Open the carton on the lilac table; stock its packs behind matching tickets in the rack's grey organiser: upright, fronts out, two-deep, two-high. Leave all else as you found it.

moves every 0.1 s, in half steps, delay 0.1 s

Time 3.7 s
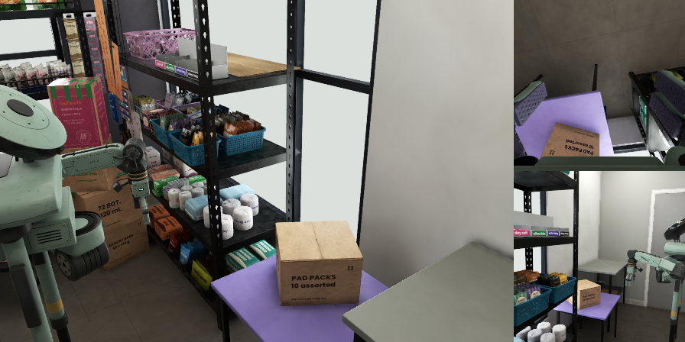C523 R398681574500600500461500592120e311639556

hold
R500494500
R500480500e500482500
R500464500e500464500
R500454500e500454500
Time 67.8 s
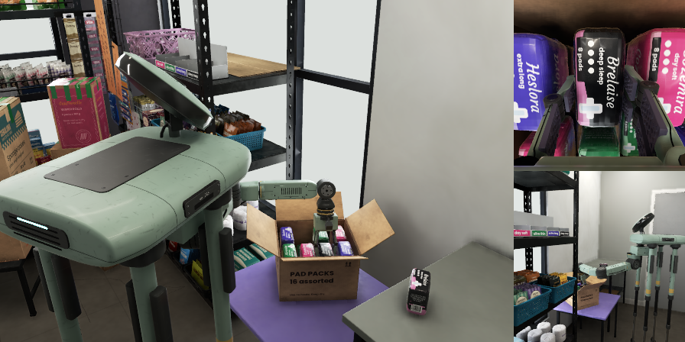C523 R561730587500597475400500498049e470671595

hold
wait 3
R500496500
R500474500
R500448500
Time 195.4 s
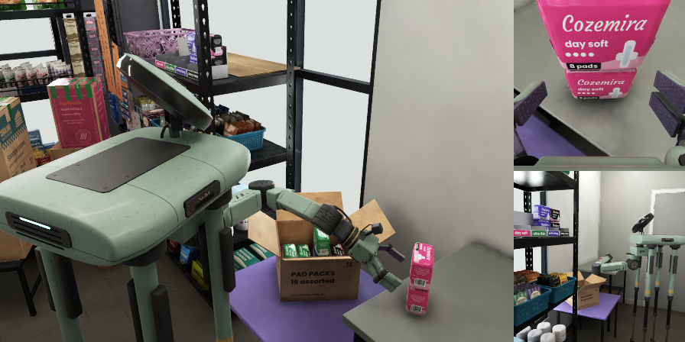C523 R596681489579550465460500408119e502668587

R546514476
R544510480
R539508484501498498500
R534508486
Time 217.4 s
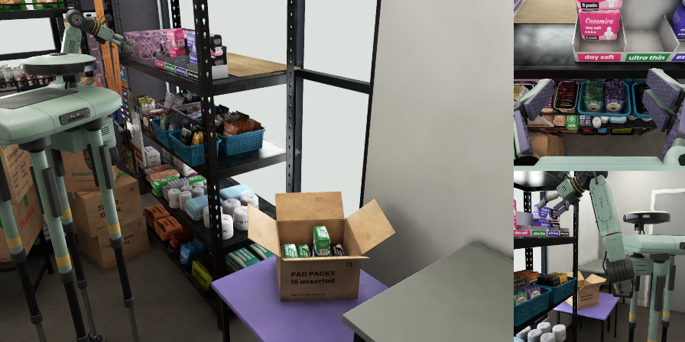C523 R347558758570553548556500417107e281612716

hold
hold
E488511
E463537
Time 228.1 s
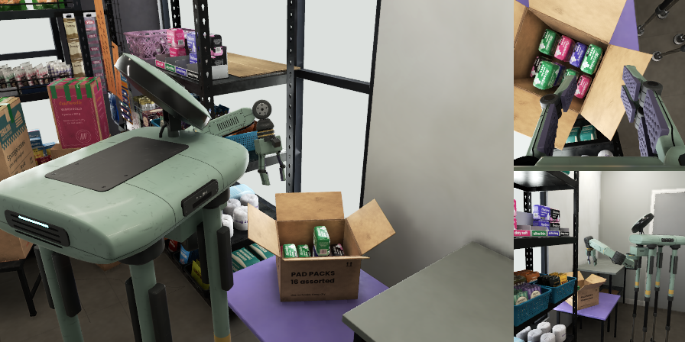C523 R513657592514594470408501460057e421630589

R530568490504532513500
R530574489503534515500e558510523
R530578489506532514500e556488513
R531588487505528512500e552498513
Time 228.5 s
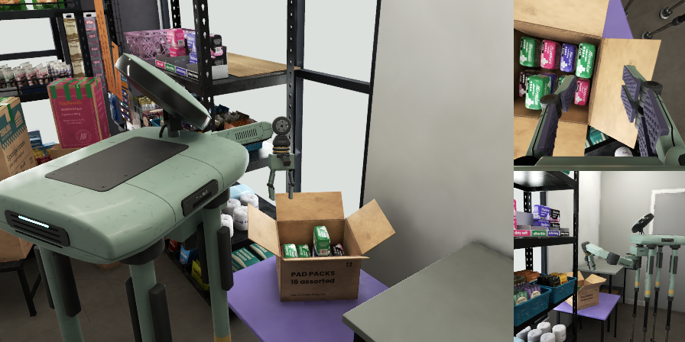C523 R520672590496596472402491484057e433632594

R531596487504520509500e546524516
R530604489502512505500e538540517
R528604489502506501500
R521602490
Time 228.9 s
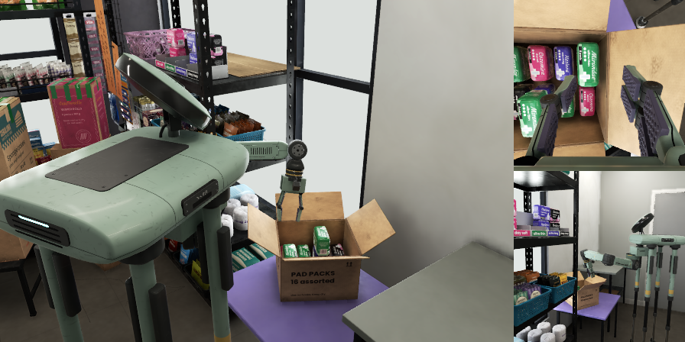C523 R526694587487596475401485497057e443635597

R515598492
R507582495
R501558498
R498530499
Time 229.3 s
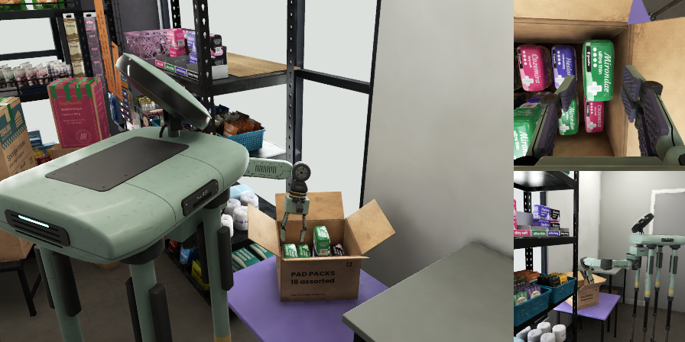C523 R529713586487596475401486497057e447646600

hold
hold
hold
R496518498
R495536497500498500500
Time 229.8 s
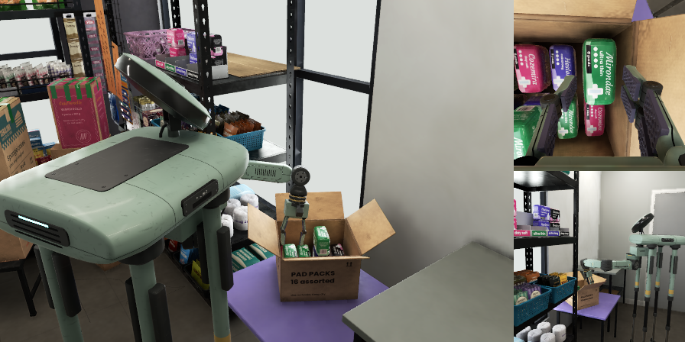C523 R529715586487596476401486497057e447647600

R496540498
R500534500
R500532500
R500532500
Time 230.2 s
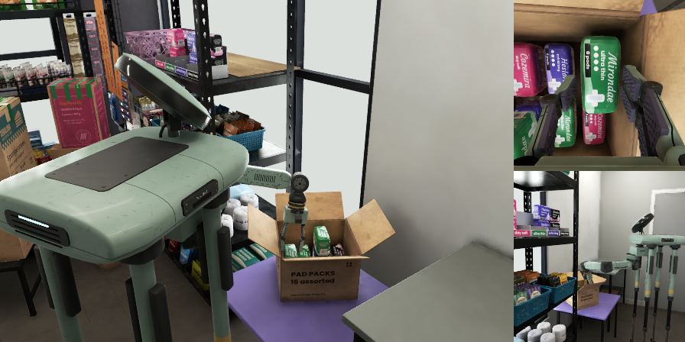C523 R528724585487596475401486496057e447652600

R500532500
R502530501
R502518501
R500506500
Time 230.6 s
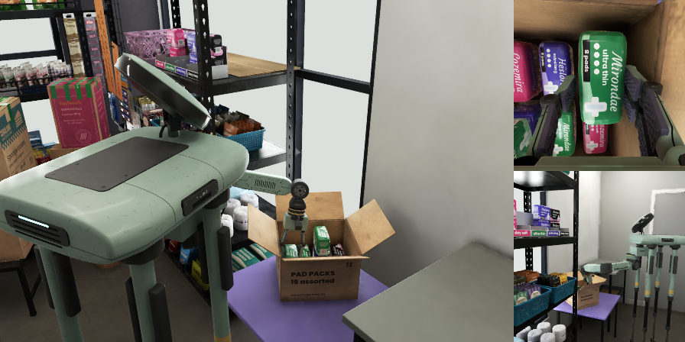C523 R528730586487596475401486496057e447655600

hold
hold
R500500500500500500487
hold
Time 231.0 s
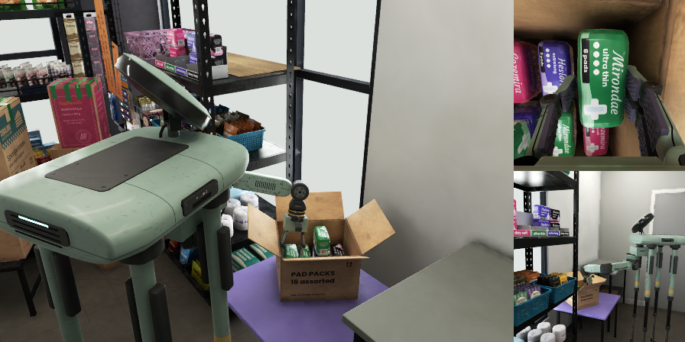C523 R528730585487596475401486496057e447655600

hold
hold
hold
hold
hold
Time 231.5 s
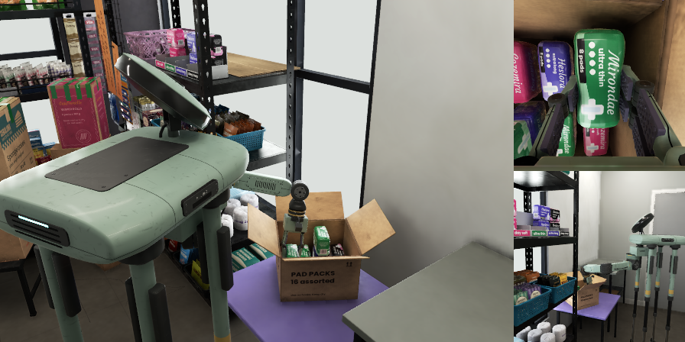C523 R528730585487596475401486496045e447655600

hold
R500496500
R504476502
R506450501
R510426503499500497500
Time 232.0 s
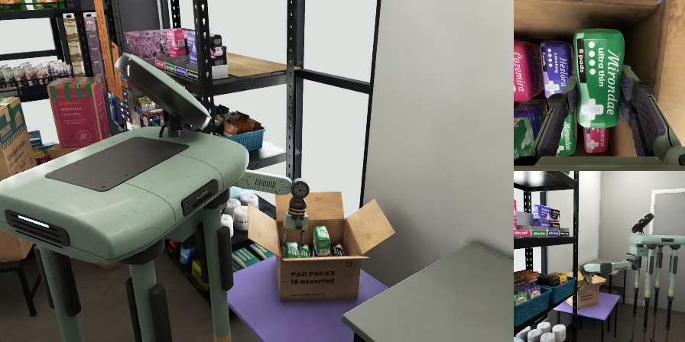C523 R529727586487596475401486496045e447654600

R512412504
R512402506499500497500
R514394507500500496500
R516388508500500496500
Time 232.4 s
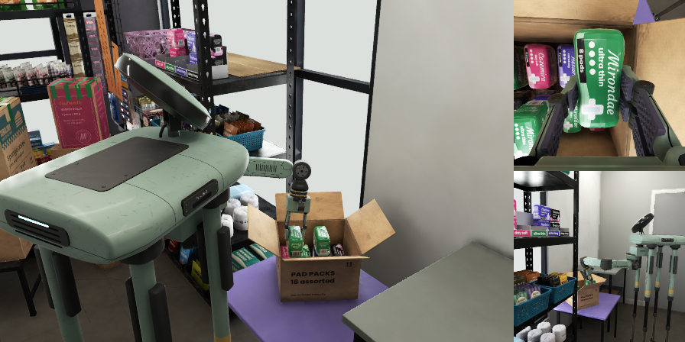C523 R531707587490596475401488496045e447646600

R516392504500498496500
R523412489500488496500
R531432473499478497500
R537460458500470500500
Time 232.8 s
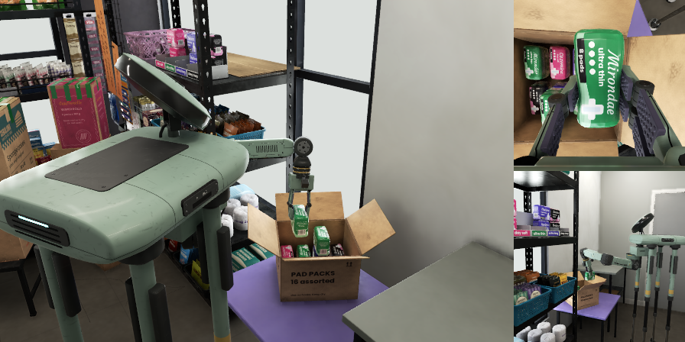C523 R537685585495597475401492488045e450634598

R537486449500464500500
R536498447500462500500
R535498448498462499500
R538496447498462499500
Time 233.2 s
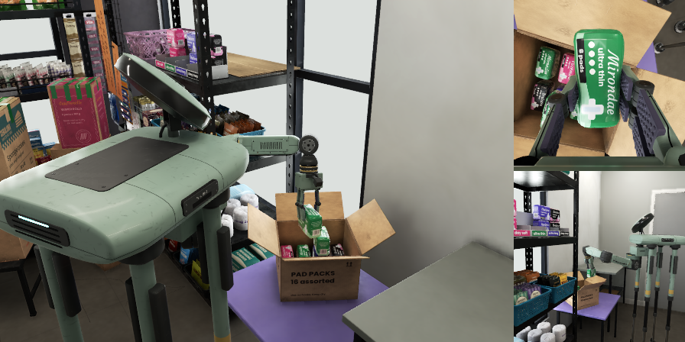C523 R544683575501597475407492465045e453630597

R536496447500462500500e518472491
R536496447500462500500e522478493
R536498447500462500500e524502501
R537498449499462497500e527502500
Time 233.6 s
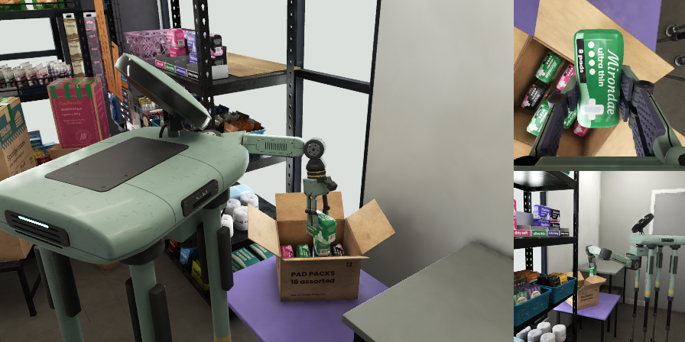C523 R551682564508597476420492441045e457625596

R538496447499462497500e530490495
R535494448500462500500e535498498
R535496448500462500500e538500497
R537498449498462499500e538496495
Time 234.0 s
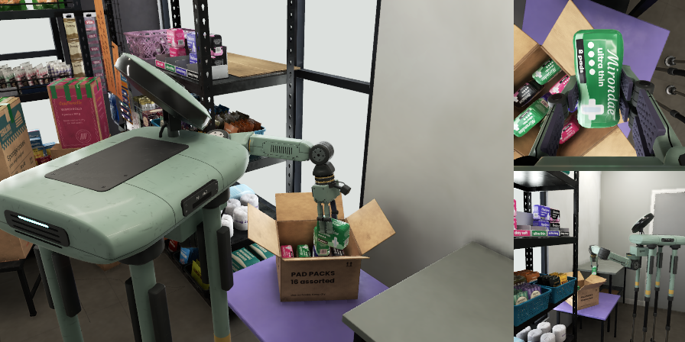C523 R560681551515597480443492418045e466625595

R535496448498462499500e543502495
R535496448500462500500e548506493
R537496449500462500500e553512493
R538496447501460498500e552496486
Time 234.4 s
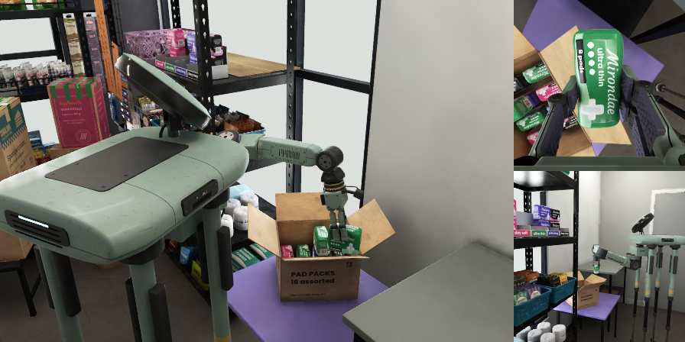C523 R567681542519597484464492407045e474625594

R536496447501460498500e556494483
R535496448500462500500e559500481
R535496448498462499500e556496477
R535498448498462499500e563502474
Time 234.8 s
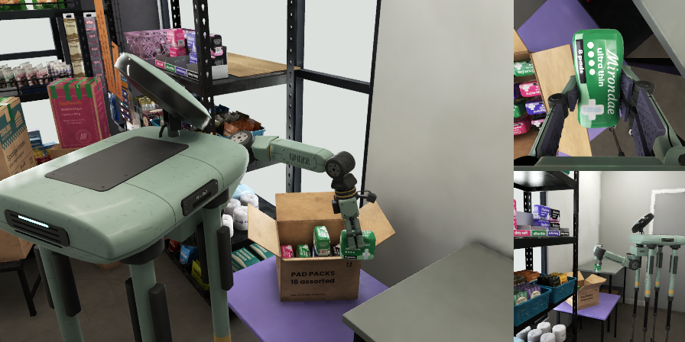C523 R575680530523597490492492401045e486625590

R535496448500462500500e562500471
R535496448500462500500e565498465
R534496450500462500500e565506464
R535496448501462498500e563502460
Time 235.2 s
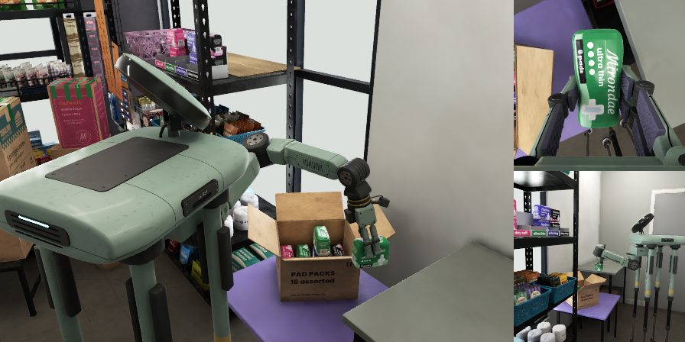C523 R582679519525597497520492402045e500625584

R535496448501462498500e559494454
R535496448500462500500e562506453
R535498448500462500500e561510450
R535500448500464500500e555500445
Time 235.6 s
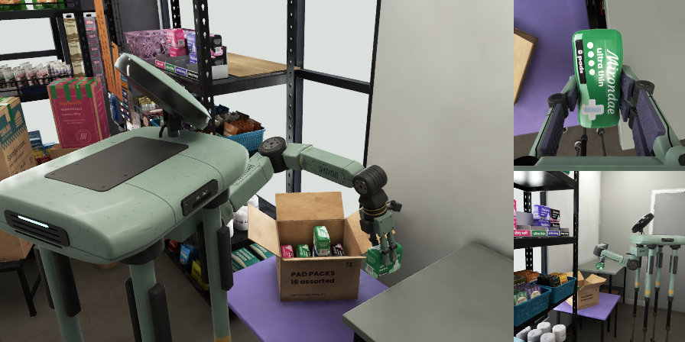C523 R591679507524597506550492414045e517626571

R535498448501464498500e550492440
R535498448501462498500e547492439
R535500448499462497500e545490433
R535500448498462499500
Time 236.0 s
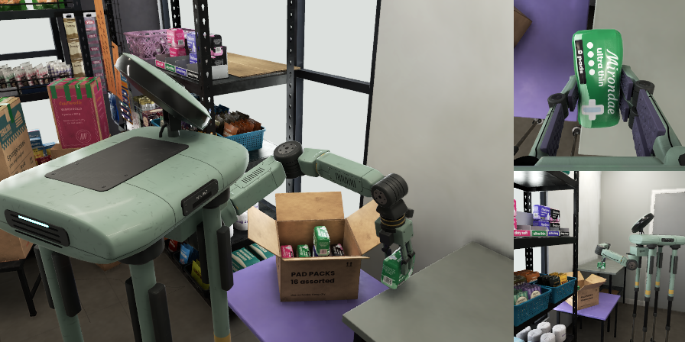C523 R598678497522597512570492429045e525625561

R533498447500462500500
R534498446500462500500
R532504451501466498500
R524520465501474498500
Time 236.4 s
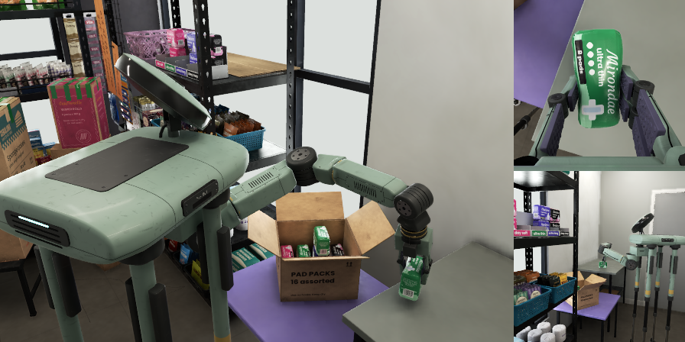C523 R605678486518597517587493451045e534624545

R515536479501484498500
R506538492
R501530498
R500516500498500499500
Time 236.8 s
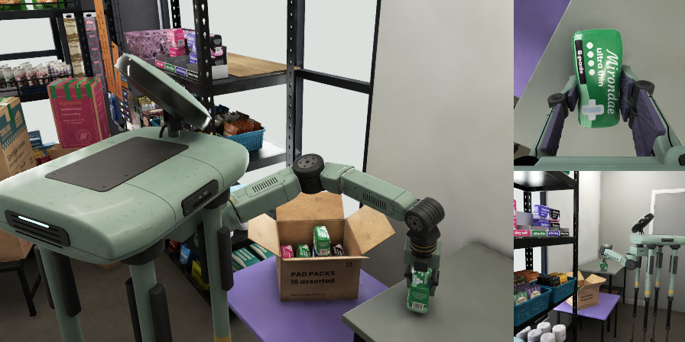C523 R608685482517597520591492460045e538627538

hold
hold
hold
R500500500500500500511
hold
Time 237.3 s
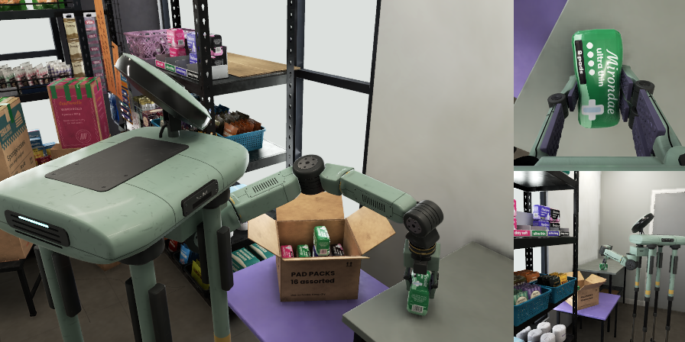C523 R608686482517597519591492460045e538628539

hold
hold
hold
hold
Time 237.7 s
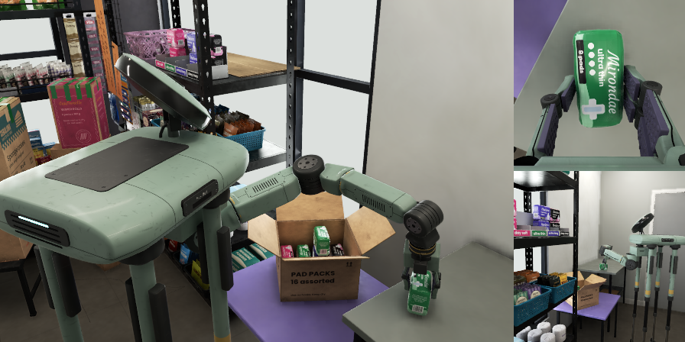C523 R608686482517597519591492460056e538628539

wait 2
R500484500
R500456500
R496436507500506500500
R491430522502514501500
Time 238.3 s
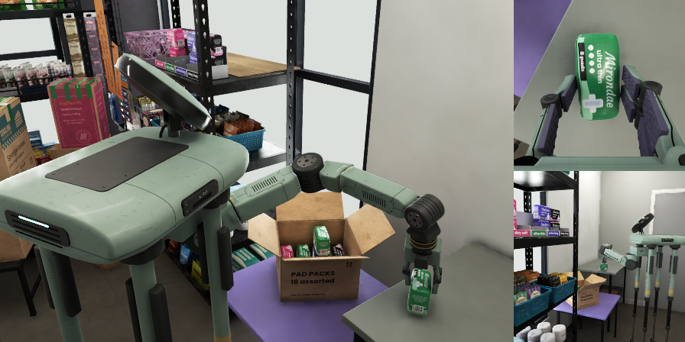C523 R608680482517597519591492459056e538626538

R486448540501522503500
R482482554498530504500
R480506562498536504500
R479512563501536503500
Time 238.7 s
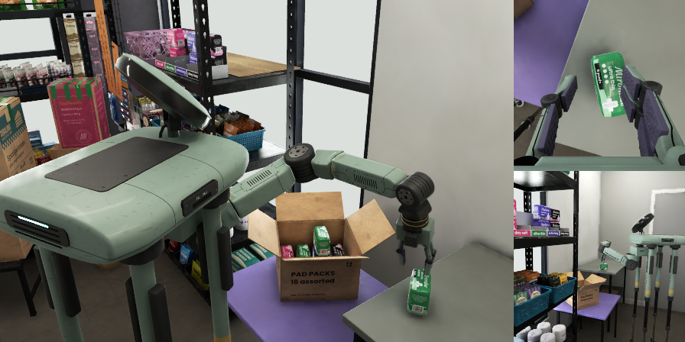C523 R604673493519597514580493440056e531622550

R479512563501536503500
R478512561500536504500
R479512563500536504500
R479512563500538504500
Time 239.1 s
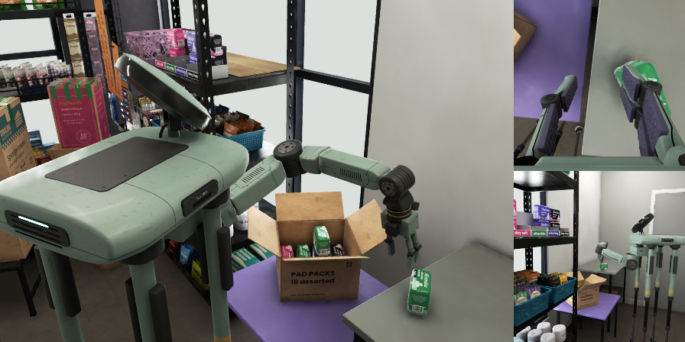C523 R600675504520597510564495423056e525623560

R476512564500538504500
R476512564500538504500
R476512564500536504500
R479512563500536504500
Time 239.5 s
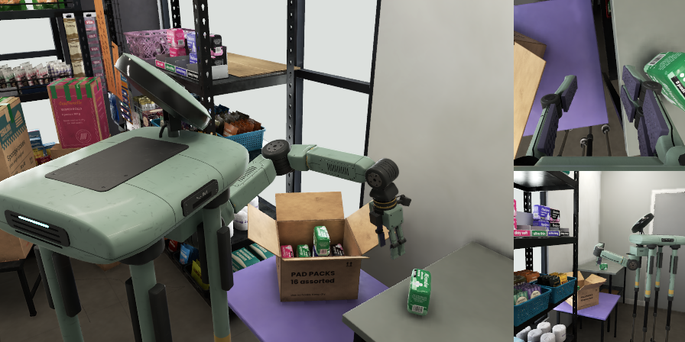C523 R595677518520598504540496409056e516627573

R479512563499538502500
R479512563499538502500e459532542
R477512562500536504500
R478512561500536504500
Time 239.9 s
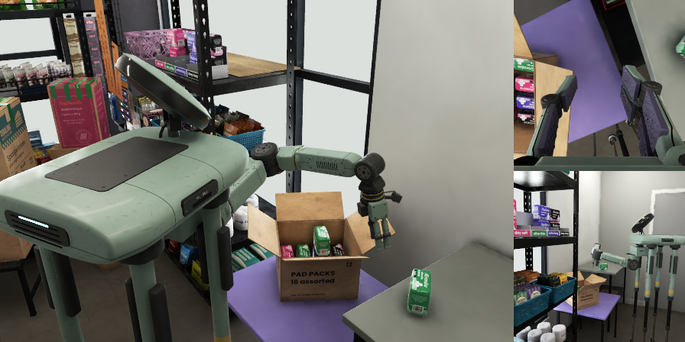C523 R590680532518598498514496401056e507633582

R477512562501536503500
R477512562501536503500
R478512565501538503500
R479510563503538504500
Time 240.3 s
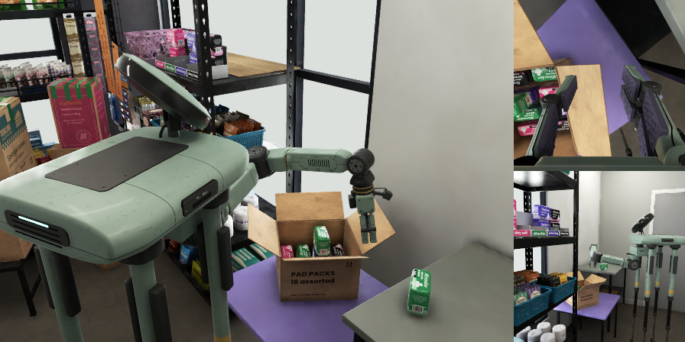C523 R586683545515599494487496401056e498638589

R477510562504536502500
R477512562504536502500
R479512563504536502500
R479512563504538502500
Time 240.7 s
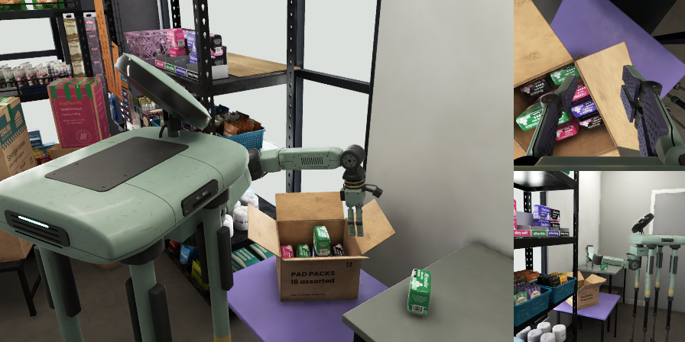C523 R580685561511599492457498410056e489643594

R478512561504538502500
R476512564504538502500
R476512564504536502500
R477512562504536502500
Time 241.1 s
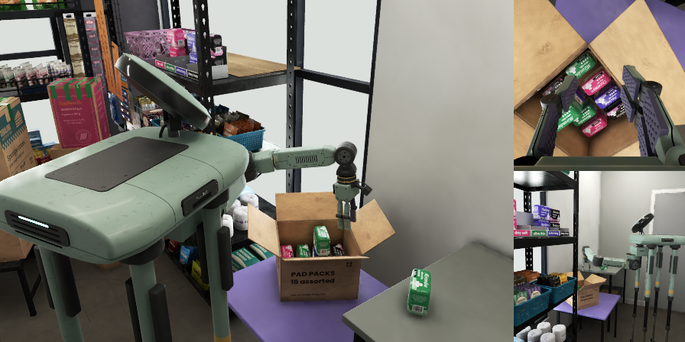C523 R576687572509599491436499423056e485645596

R477512562503536499500
R478510565503538499500
R478510565504538502500
R479512563504538502500
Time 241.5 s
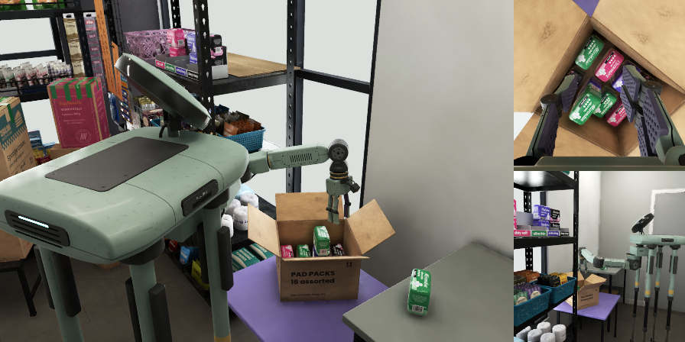C523 R571690586506599491418500443056e480647597

R479512563504536500500
R477510562504536500500
R476510564504538502500
R477512562504538502500
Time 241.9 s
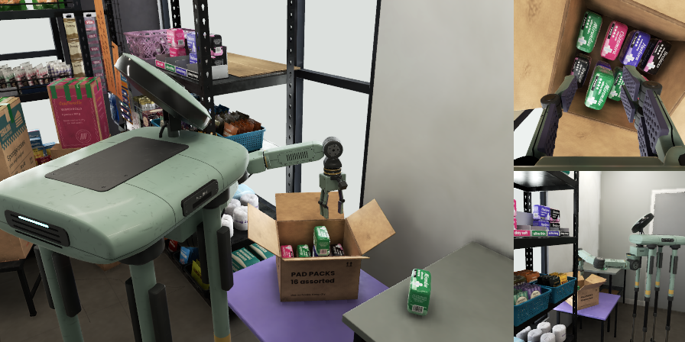C523 R566692600503600492405501467056e476648598

R479520563504536502500
R478530561504534500500
R483552547504528500500
R492578525502516501500
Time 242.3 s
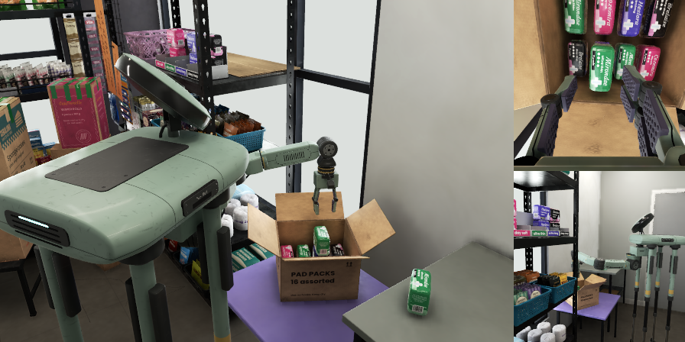C523 R561699614501600494400500495056e473651599

R498588508
R502572501
R500544500e494532499
R498518499e500518500
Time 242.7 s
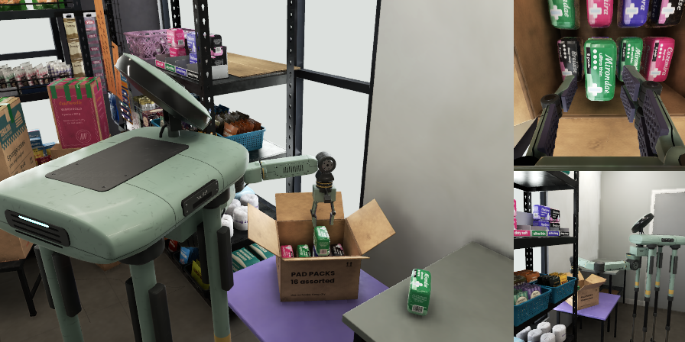C523 R561714615500600494400500498056e473659599

R500504500
hold
hold
R500518500
R498536499500498500500
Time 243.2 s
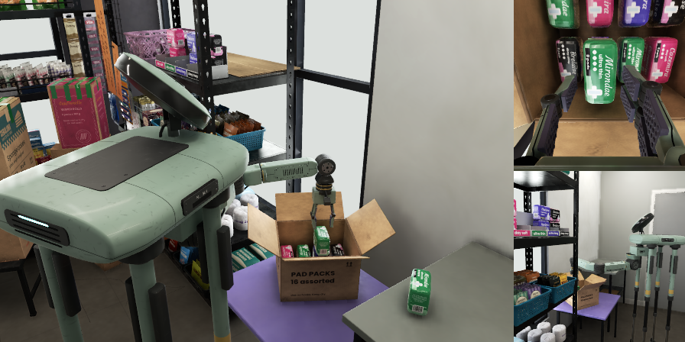C523 R561715615500600495400500498056e473660599

R498542499
R500536500
R500532500
R500534500
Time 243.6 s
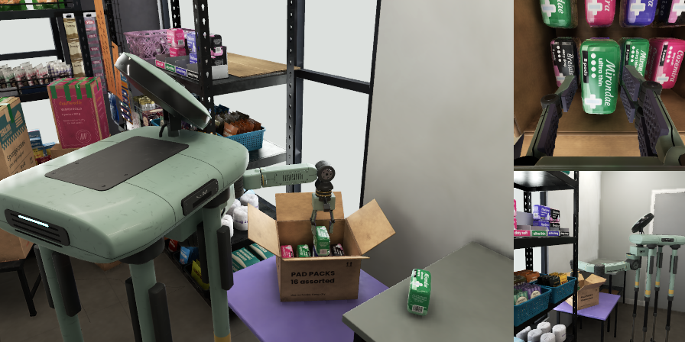C523 R561722615500600495400500497056e473663599

R500532500
R500528500
R500518500
hold
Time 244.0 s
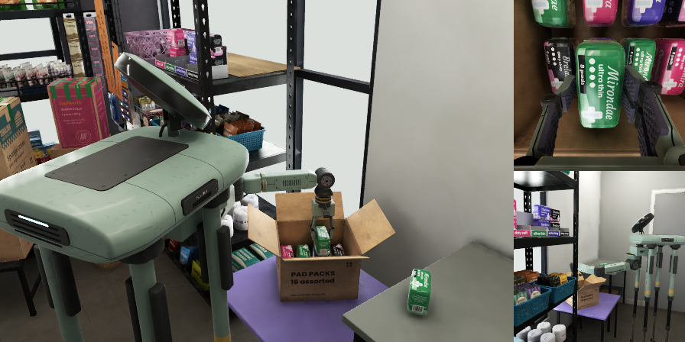C523 R561729615500600495400500497056e473667599

hold
hold
R500500500500500500488
hold
hold
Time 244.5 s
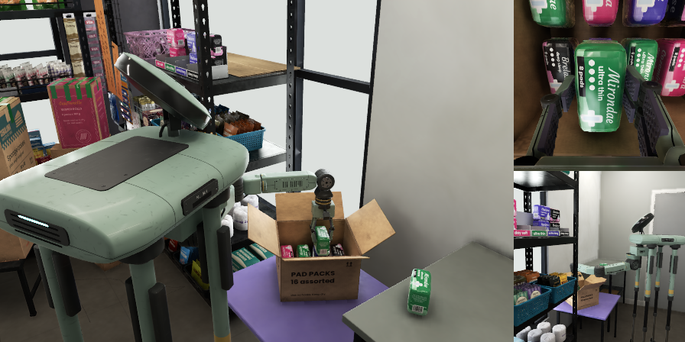C523 R561730615500600495400500497052e473667599

hold
hold
hold
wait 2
R500486500
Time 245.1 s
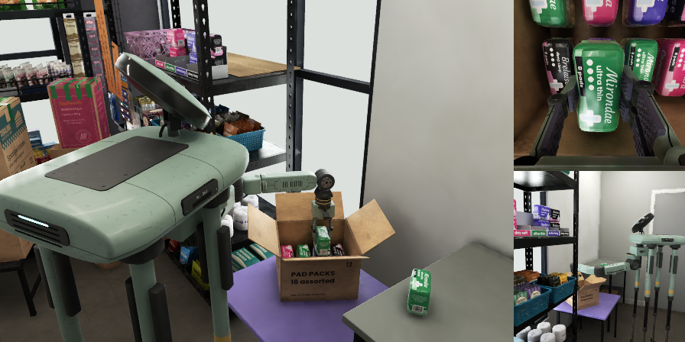C523 R561730615500600495400500497045e473667599

R500462500
R500434500
R500414500
R500400500
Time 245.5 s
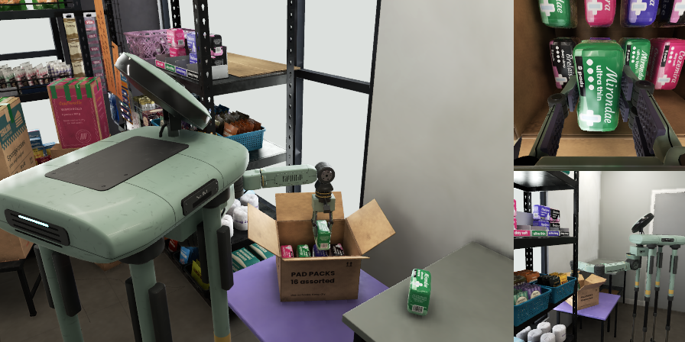C523 R561720615500600495400500497045e473663599

R500394500
R502388501
R500390500
R505398489500492500500e511432492
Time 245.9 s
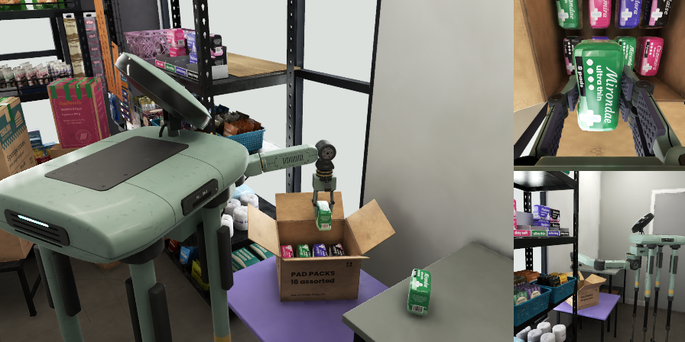C523 R561697615500600495400500497045e473652599

R511414470500482500500e512436490
R518438451500472500500e512454490
R521464441500466500500
R524480436500462500500
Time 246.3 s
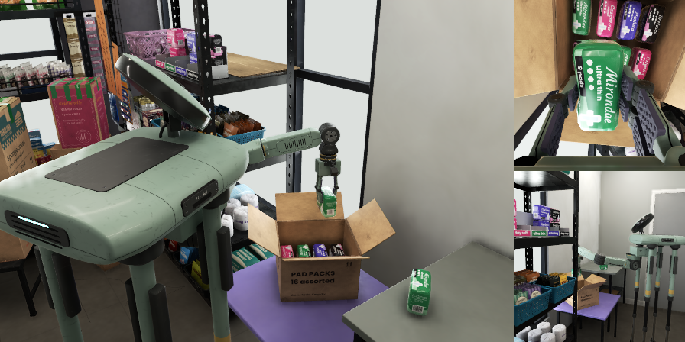C523 R564681606501600495402500478045e476638597

R524484436500462500500
R524484436498462499500
R525482437498462499500
R524484438500462500500
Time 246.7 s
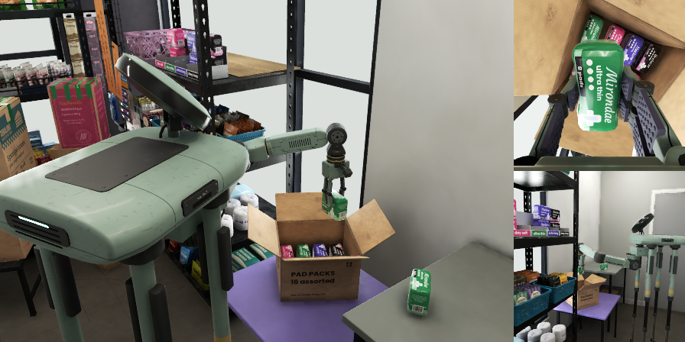C523 R569678594503600496411500455045e478636596

R523484438500462500500
R523484438498462499500
R523482438498464499500
R523484438500464500500
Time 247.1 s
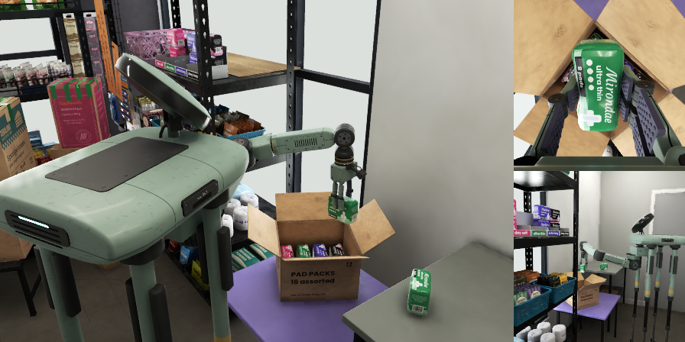C523 R574674580504600496427500432045e483632594

R524484436500462500500
R524482436498462499500
R523482438498462499500e534484481
R523482438500462500500e539492481
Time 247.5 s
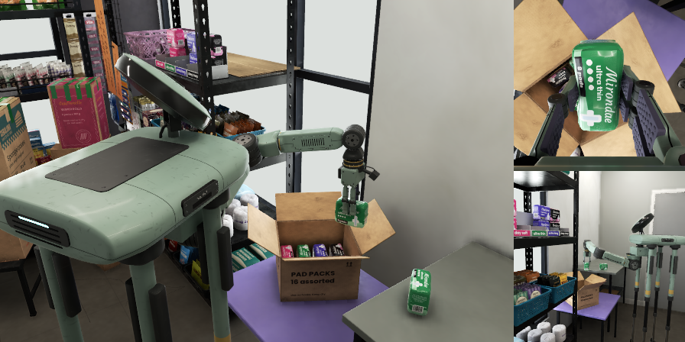C523 R579670566505600498449500414045e489627590

R523484438500462500500
R524484436500462500500
R524482436498462499500
R524482436498462499500
